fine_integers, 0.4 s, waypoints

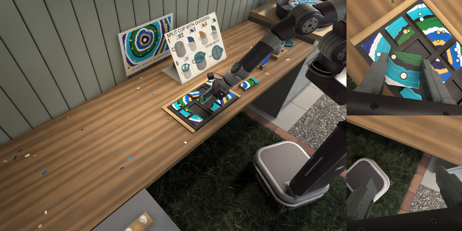R 404 -292 147, 26 43 -87, 84 -54 -1, 94. L 189 676 110, 24 52 -82, 91 -41 0, 50. Base. Camera -498 1053 844, 64 -20 -74, -31 -95 -1
40394,-29215,14732,-24682,-13381,-6523,9400,18856,67619,11029,-22870,-14692,-7197,4967,0,0,0

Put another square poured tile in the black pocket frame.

40382,-29205,14739,-24669,-13379,-6527,9400,22757,64337,10394,-19911,-17691,-6260,3975,-2,5,-1
